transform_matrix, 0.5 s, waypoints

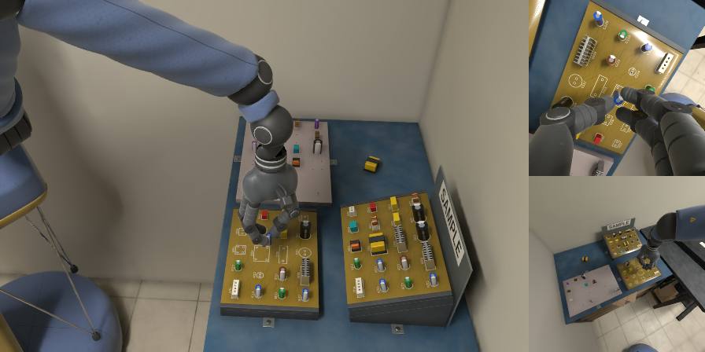R 356 -774 104, -5 -3 -100, -88 47 3, 3, tips 0 -14 177, 15 14 179, -15 9 177. Base. Camera -195 -1270 928, 55 50 -67, 68 -73 0
matrix: -0.463 -0.885 -0.051 0.356 -0.885 0.465 -0.025 -0.774 0.046 0.033 -0.998 0.104; gripper: 0.003; thumb: 0.000 -0.014 0.177; index: 0.015 0.014 0.179; middle: -0.015 0.009 0.177
base: 0.000 0.000 0.000

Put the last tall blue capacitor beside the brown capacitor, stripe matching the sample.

matrix: -0.074 -0.995 -0.065 0.312 -0.997 0.076 -0.027 -0.787 0.032 0.063 -0.998 0.061; gripper: 0.000; thumb: 0.000 -0.012 0.176; index: 0.015 0.010 0.178; middle: -0.015 0.010 0.177
